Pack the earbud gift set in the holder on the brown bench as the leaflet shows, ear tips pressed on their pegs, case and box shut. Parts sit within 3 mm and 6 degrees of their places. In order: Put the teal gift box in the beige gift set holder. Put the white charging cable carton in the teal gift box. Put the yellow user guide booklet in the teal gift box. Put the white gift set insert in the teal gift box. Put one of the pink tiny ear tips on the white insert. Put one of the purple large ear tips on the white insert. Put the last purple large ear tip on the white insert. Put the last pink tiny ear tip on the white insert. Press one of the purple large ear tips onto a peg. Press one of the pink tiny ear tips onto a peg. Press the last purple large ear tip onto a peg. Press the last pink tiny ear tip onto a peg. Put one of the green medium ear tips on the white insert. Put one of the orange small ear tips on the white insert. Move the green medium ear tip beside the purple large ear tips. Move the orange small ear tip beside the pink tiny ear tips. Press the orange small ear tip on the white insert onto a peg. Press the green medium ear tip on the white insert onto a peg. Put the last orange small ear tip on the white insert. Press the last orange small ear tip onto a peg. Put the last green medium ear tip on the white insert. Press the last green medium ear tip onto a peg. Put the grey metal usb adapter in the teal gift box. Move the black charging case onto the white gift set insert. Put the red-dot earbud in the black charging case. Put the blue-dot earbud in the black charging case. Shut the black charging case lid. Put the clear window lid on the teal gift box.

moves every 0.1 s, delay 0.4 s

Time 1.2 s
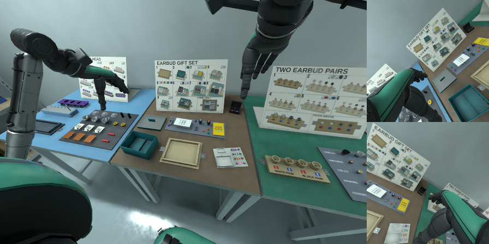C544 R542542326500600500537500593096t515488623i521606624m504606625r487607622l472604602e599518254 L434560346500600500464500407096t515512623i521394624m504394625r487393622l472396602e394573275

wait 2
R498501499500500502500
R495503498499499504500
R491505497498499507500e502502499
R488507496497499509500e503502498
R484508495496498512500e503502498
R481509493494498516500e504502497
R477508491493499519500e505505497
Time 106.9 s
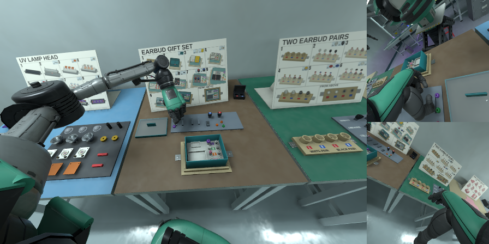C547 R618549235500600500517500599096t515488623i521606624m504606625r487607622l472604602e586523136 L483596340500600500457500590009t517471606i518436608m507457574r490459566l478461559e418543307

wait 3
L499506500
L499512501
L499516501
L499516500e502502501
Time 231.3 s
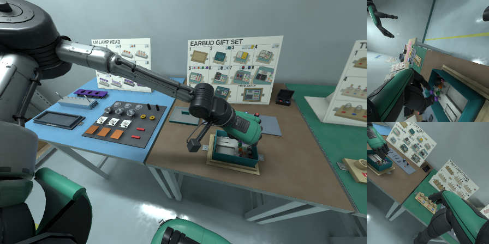C547 R618549235500600500517500599096t515488623i521606624m504606625r487607622l472604602e586522136 L543587306530587540417503556006t515468624i516438625m506456574r490460566l479461559e433511308

L500508500
L500505500
hold
hold
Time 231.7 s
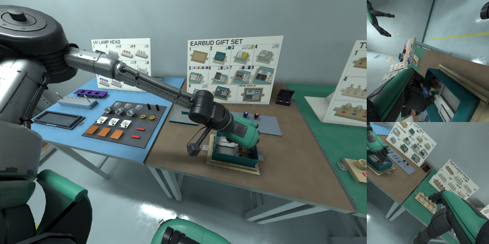C547 R618549235500600500517500599096t515488623i521606624m504606625r487607622l472604602e586522136 L542593306530587539417503556006t515468624i516438625m506456574r490460566l479461559e434514309

Lt500498500i500501500
Lt500496500i500503500
hold
Lt500496500i500503500
Lt499500500i499500500
Lm500500499
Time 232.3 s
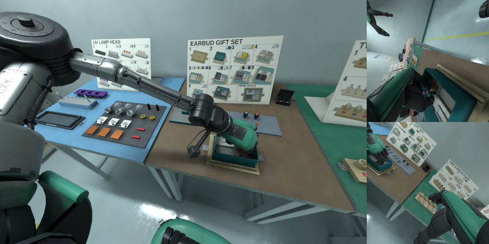C547 R618549235500600500517500599096t515488623i521606624m504606625r487607622l472604602e586522136 L542594306530587540417503556005t515467624i516439625m506456574r490460566l479461559e434515310

Lr500500499l500500499
Lt500498500i500501500m500500498
hold
hold
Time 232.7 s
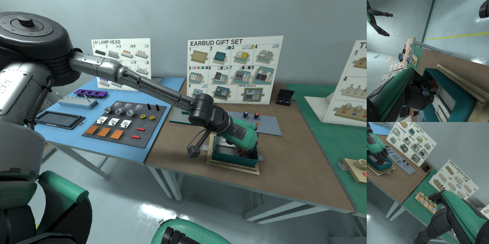C547 R618549235500600500517500599096t515488623i521606624m504606625r487607622l472604602e586522136 L542594306530587540417503556002t515465624i516441625m506456574r490460566l479461559e434515310

Li500501500
L500499500
L500496500
L500492500500501500500
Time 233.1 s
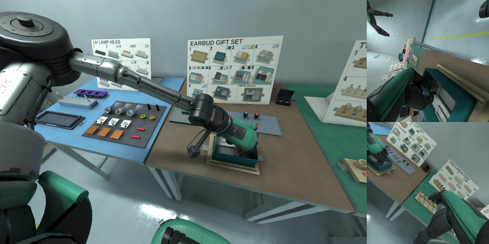C547 R618549235500600500517500599096t515488623i521606624m504606625r487607622l472604602e586522136 L542594306530587540417503556002t515465625i516441625m506456573r490460565l478461558e434515310

L501490500500503500500
L502490500500506500500
L505493500500510500500
L506496500500514500500
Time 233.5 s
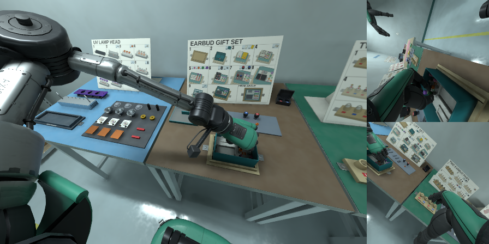C547 R618549235500600500517500599096t515488623i521606624m504606625r487607622l472604602e586522136 L542593306530587540417503556002t515465625i516441626m506456572r490460565l478461558e434515309

L507499499500517500500
L507500500500519499500
L507500500500519499500
L507500499500518499500
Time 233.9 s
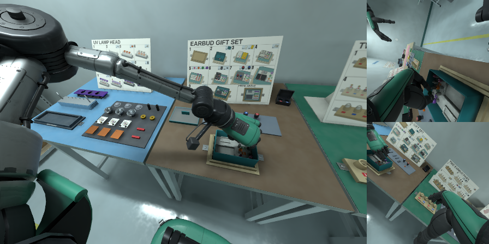C547 R618549235500600500517500599096t515488623i521606624m504606625r487607622l472604602e585522136 L544590306534587536424503564002t515465625i516440626m506456572r490460565l478461558e434513309

L507499498500517499500
L506500499500515499500e511511502
L504501500500510500500e511506502
L503503500500506500500
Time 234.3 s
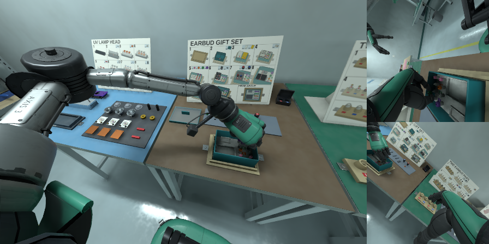C547 R618549235500600500517500599096t515488623i521606624m504606625r487607622l472604602e586522136 L547590305543587525445504584002t515465625i516440626m506456572r490460565l478461558e435530312

hold
hold
hold
hold
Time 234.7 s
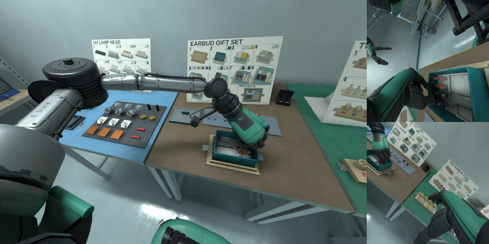C547 R618549235500600500517500599096t515488623i521606624m504606625r487607622l472604602e585522136 L549590304547587518458504591002t515465625i516441626m506456572r490460565l478461558e438533313

hold
hold
hold
L499504500
L498508500
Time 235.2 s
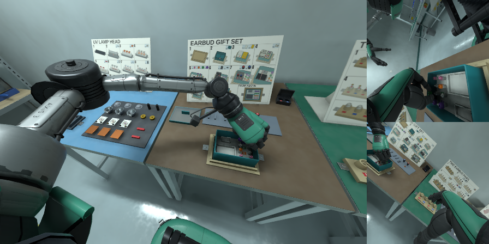C547 R618548235500600500517500599096t515488623i521606624m504606625r487607622l472604602e586522136 L549590304547587517460504591001t515465625i516441626m506456572r490460565l478461558e438534313

L499508500
L500505500
L501502500
L501502499
L501502499501500500500
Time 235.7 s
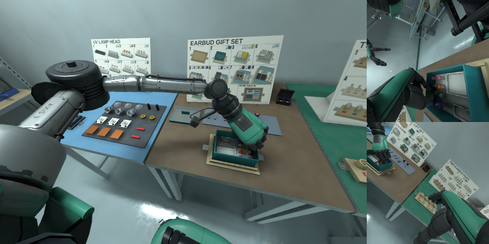C547 R618548235500600500517500599096t515488623i521606624m504606625r487607622l472604602e585522136 L549592304547587517460504591002t515465625i516441626m506456572r490460565l478461558e438535313

L500502500
L500501500
hold
hold
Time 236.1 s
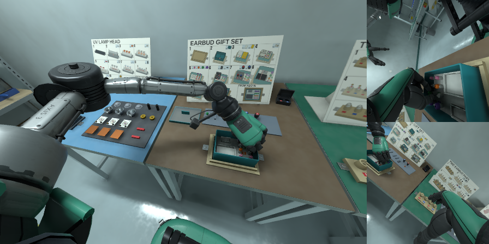C547 R618548235500600500517500599096t515488623i521606624m504606625r487607622l472604602e586522136 L549593304547587517460504591002t515465625i516441626m506456572r490460565l478461558e439536313

hold
hold
L500500501
Lt500499500
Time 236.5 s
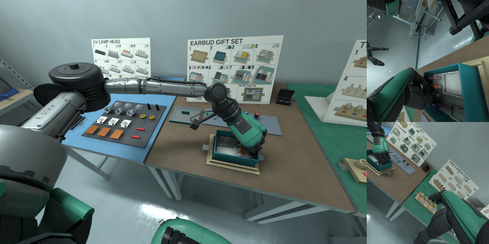C547 R618548235500600500517500599096t515488623i521606624m504606625r487607622l472604602e586522136 L549594304547586518460503591002t515466625i516441626m506456572r490460565l478461558e438536313

Lt500501500i500499500
Lt500502500i500499500
Lt500503500i500498500
Li499497500
Lt500502500
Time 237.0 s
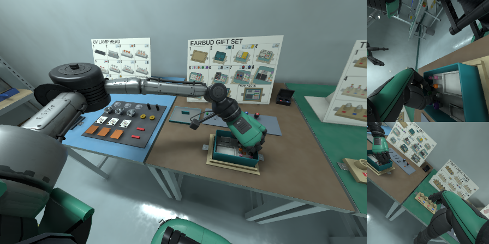C547 R618548235500600500517500599096t515488623i521606624m504606625r487607622l472604602e585522136 L549594304547586518460503591002t515466625i516441626m506456572r490460565l478461558e438536313

Li499497500
Li499496500
hold
Li499496501
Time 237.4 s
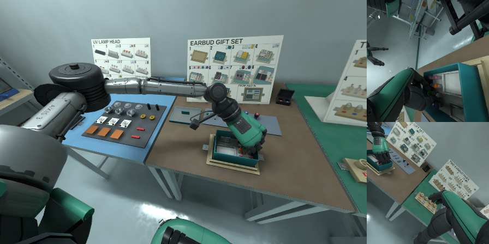C547 R618548235500600500517500599096t515488623i521606624m504606625r487607622l472604602e586522136 L549594304547586518460503591005t515469625i516440625m506456572r490460565l478461558e438536313

hold
Li499496501
L500498499i499496501
L500495499i499495501
L499490499
L496486498498498501500
L493485497497496502500t501498500i500498501m500500502r500500501l500500501
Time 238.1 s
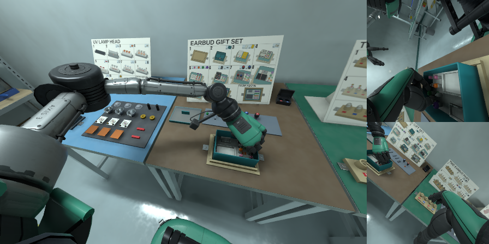C547 R618548234500600500517500599096t515488623i521606624m504606625r487607622l472604602e586522136 L549594304547586518460503591006t515469625i515439625m506456572r490460565l478461558e438536313

L490489496494493503500t500497499i500502499m500500501e490490498
L487493496491491504500i500504499r499500500l501500500e487491497
L487496495490490504500t500499500m500500501r500500501l501500501
L488497496491491503500t500501500
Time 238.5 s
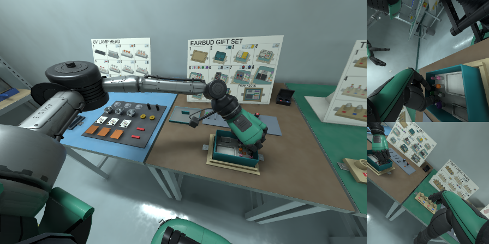C547 R618548235500600500517500599096t515488623i521606624m504606625r487607622l472604602e585522136 L548590304546587517458504591008t515469625i515435626m506456572r490460565l478461558e436534312

L491498497493493502500i500501500
L494499498495495502500t500501500
hold
hold
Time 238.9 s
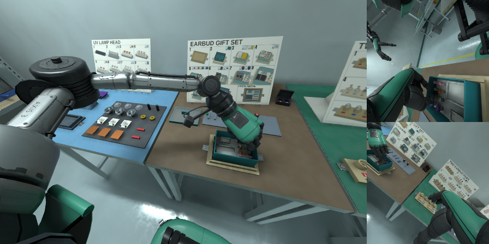C547 R618549235500600500517500599096t515488623i521606624m504606625r487607622l472604602e586522136 L543588302541590513448511585004t515466624i515439625m506456574r490460566l479461559e433532312

hold
hold
hold
L500499500
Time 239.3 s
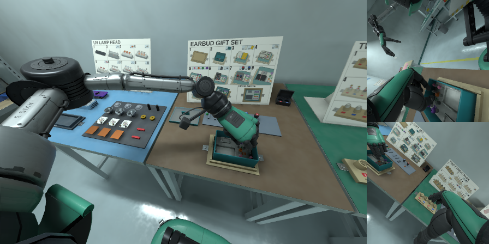C547 R618549235500600500517500599096t515488623i521606624m504606625r487607622l472604602e586522136 L541587301537592509442516580004t515467624i516439625m506456574r490460566l479461560e430531311

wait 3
L500505500
L501510500
L501513500
L500512500
L500511499500501500500
L500508499
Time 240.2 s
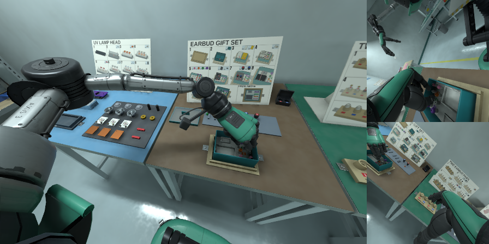C547 R618549235500600500517500599096t515488623i521606624m504606625r487607622l472604602e586522136 L541589301537592509442516580004t515467624i516439625m506456574r490460566l479461560e430533311

L500504500
hold
hold
Lt500498500i500502500
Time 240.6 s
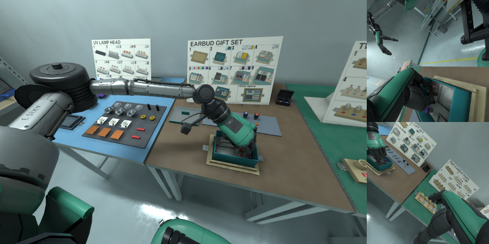C547 R618549235500600500517500599096t515488623i521606624m504606625r487607622l472604602e586522136 L541593301537592509442516580004t515467624i516439625m506456574r490460566l479461560e431535311

Lt500496500i500504500
hold
Lt500496500
Lt500500499i500501500m500500499r500500499l500500499
hold
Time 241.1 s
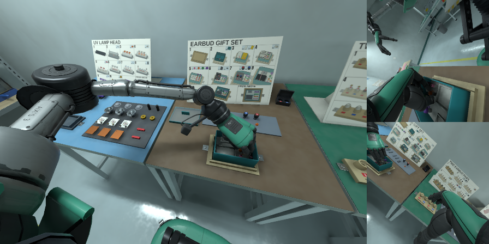C547 R618549235500600500517500599096t515488623i521606624m504606625r487607622l472604602e586522136 L541594301537592509442516580003t515466624i516440625m506456574r490460566l479461560e431535311

Lm500500498r500500498
Li500501499l500500499
Lt500499500
hold
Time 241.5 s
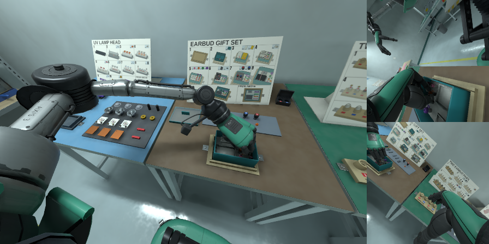C547 R618549235500600500517500599096t515488623i521606624m504606625r487607622l472604602e586522136 L541594301537592509442516580001t515465624i516441626m506456574r490460566l479461560e431535311

L500497500
L500493500
L502489499500501500500e502493501
L504489499500504500500e504494501
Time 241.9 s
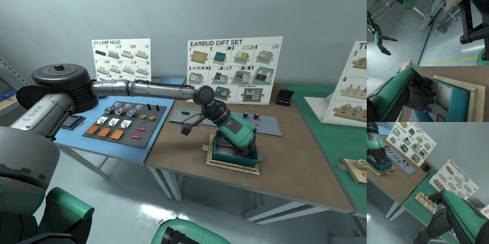C547 R618549235500600500517500599096t515488623i521606624m504606625r487607622l472604602e586522136 L541594301537592509442516580001t515465624i516442625m506456573r490460564l479461558e431535311

L509492498500508500500e513500503
L513496497500511499500e520505504
L513500497500512500500
L512499498500511500500
